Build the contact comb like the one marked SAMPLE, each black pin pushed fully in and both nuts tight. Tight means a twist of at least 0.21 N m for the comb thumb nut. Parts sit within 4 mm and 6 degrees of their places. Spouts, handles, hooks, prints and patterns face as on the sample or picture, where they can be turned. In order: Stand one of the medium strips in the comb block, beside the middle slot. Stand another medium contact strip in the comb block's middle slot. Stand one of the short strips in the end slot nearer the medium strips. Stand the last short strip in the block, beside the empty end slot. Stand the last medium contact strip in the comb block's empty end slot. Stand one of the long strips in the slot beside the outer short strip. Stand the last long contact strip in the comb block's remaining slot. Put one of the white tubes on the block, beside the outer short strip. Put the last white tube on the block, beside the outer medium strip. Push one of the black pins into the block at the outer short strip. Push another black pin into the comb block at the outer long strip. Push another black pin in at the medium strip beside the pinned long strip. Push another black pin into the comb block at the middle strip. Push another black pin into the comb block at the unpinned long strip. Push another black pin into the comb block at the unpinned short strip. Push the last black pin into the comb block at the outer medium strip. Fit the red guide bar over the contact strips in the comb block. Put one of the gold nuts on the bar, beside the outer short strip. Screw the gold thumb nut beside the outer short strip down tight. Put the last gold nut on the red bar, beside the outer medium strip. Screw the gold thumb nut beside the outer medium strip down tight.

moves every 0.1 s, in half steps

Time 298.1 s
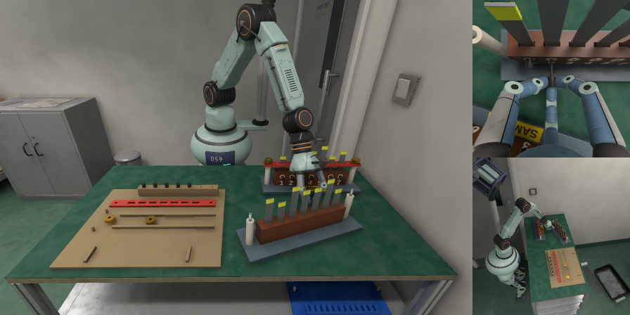C528 R556607387517586452404526512008t500487646i512508646m493504643e513484457

R501500496
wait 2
Rt500507497i494491496m505497497
Rt500508496i492490495m507496496
R501498496
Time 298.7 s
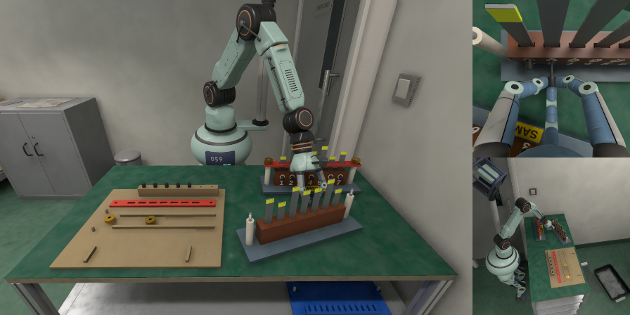C528 R556607386517586452404526512007t500487646i512508646m494504643e513484457

hold
R501500494m505497497
R503502491
R504500489
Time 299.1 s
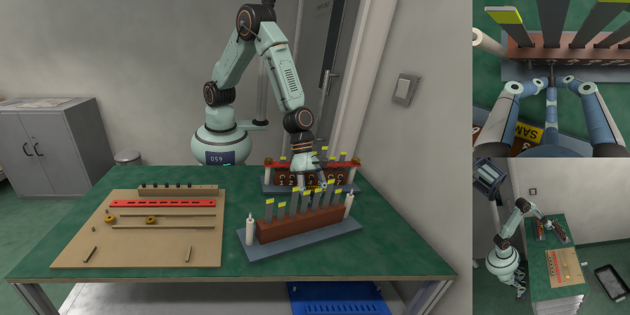C528 R557606386517586452404526512006t500487646i511508646m494504643e513484457

R504500485
R504502485
R505500483500500500500
R507500481i493488494m507497496
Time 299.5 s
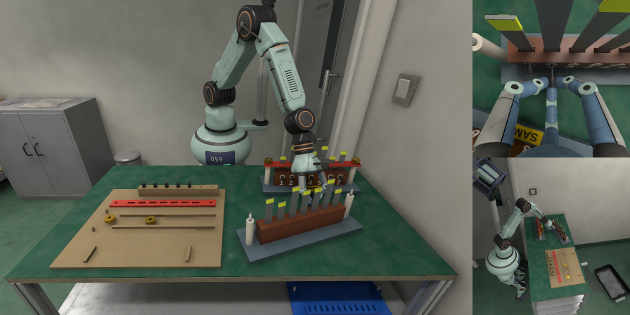C528 R557606385517586452404525512006t500488645i511509646m494504643e513485456

R505500483
R505500483500500500500
R505500481
R505500481
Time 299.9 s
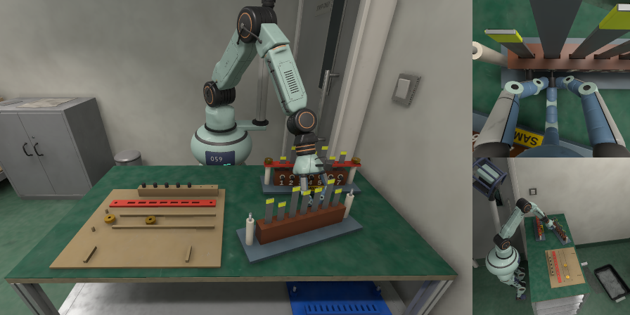C528 R558606382517586453404525512006t500488645i511508646m494504643e513486455

R505500483
R505500483
R507500483i494488495
R505500483
